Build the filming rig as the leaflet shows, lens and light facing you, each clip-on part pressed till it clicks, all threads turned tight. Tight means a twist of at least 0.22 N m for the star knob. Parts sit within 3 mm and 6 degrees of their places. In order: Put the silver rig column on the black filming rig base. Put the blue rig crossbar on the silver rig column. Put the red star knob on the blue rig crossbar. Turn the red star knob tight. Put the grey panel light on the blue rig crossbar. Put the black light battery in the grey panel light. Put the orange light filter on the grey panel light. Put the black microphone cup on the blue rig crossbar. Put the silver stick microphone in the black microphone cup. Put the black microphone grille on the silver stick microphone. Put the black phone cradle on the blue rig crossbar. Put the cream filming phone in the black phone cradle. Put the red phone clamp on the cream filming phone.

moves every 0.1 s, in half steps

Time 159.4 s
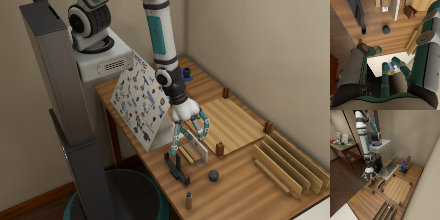C540 R521702451535590475581457459036t500474647i610464632m515521647r485521647l388464630e478546481

R473544407508524512500
R475544407512522516500
R475542407516520518500
R478538411519520520500
R480530425518516518500
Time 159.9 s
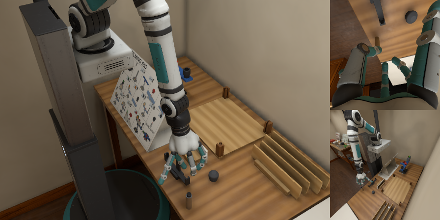C540 R514714426517597482575476439036t500474647i611464631m515521647r485521647l388464630e479558464

R484520440516512514500
R491510466510506510500
hold
hold
hold
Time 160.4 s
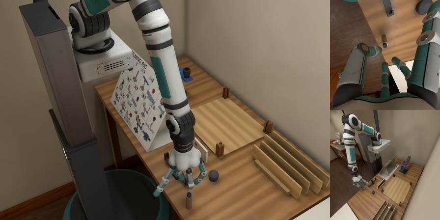C540 R512717417509599490573487433036t500474647i611464631m515521647r485521647l388464630e478564458

hold
hold
R498500502
R498500504
hold
hold
